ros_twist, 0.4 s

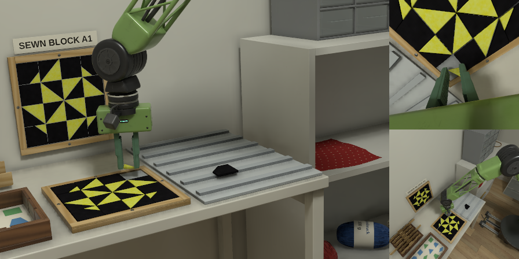R 974 108 30, 1 0 -100, 85 53 1, 23. Base. Camera 241 1071 442, 49 -83 -27, -87 -49 -5

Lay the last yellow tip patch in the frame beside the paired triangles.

twist: {linear: {x: -0.025, y: 0.019, z: 0.000}, angular: {x: 0.00, y: 0.00, z: 0.68}}
gripper: {position: 0.018}
cmd_vel: {linear: {x: 0.000, y: 0.000}, angular: {z: 0.000}}
